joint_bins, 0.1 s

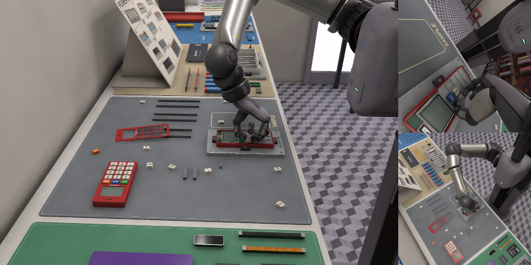R joints 115 20 56 107 140 65 59, 346 24 23, 15 13 -98, -99 2 -15, 2, tips 15 28 90, 16 48 92, 6 36 57, -8 35 50. Torso joints 726. Base. Camera 417 764 473, 5 -86 -50, -100 -6 -1

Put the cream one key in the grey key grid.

129 129 128 129 128 128 128 0 128 128 128 128 128 128 128 128 128 128 128 128 128 128 128 128
